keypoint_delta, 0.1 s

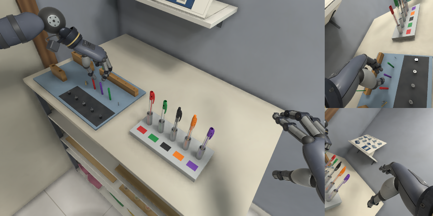R 258 312 209, -5 68 73, -5 -73 68, 96, tips 15 -12 123, 21 106 124, 4 106 125, -13 107 122, -28 104 102. L -199 459 577, 0 100 0, -99 0 -12, 18, tips 15 -30 125, 24 -63 125, 6 -63 125, -10 -40 66, -21 -39 59. Base. Camera 553, 6 72 69, 100 -8 0

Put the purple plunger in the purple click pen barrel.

Rt500500500i500500500m500500500r500500500l500500500 L502511496503500501495500499t500499500i500500500m500500500r500500500l501500499 B500500500
